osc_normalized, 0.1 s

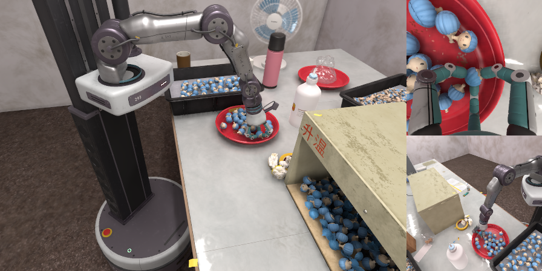R 435 292 19, 23 17 -96, 47 -88 -5, 23, tips 0 -19 110, 15 9 111, -15 9 111. Camera 685 -455 646, -44 63 -64, 83 56 -1

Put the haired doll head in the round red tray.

[0.000, 0.000, 0.000, 0.000, 0.000, 0.000, 0.86, 0.000, 0.000, 0.000, -0.001, -0.001, 0.006, 0.000, 0.000, 0.000]
